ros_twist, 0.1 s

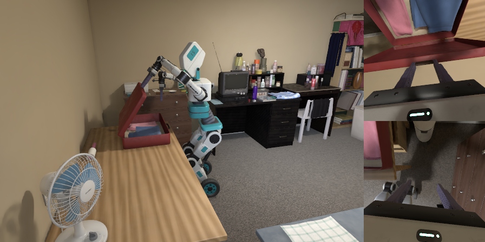R 397 -266 192, 7 0 -100, 2 -100 0, 88. L 538 225 431, 64 9 -76, -15 99 0, 60. Base. Camera 361 2124 783, -7 -94 -34, -100 8 -2

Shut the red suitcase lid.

right_twist: {linear: {x: 0.000, y: 0.000, z: 0.000}, angular: {x: 0.00, y: 0.00, z: 0.00}}
right_gripper: {position: 0.088}
left_twist: {linear: {x: -0.093, y: -0.013, z: -0.066}, angular: {x: 0.03, y: -0.17, z: 0.00}}
left_gripper: {position: 0.054}
cmd_vel: {linear: {x: 0.000, y: 0.000}, angular: {z: 0.00}}
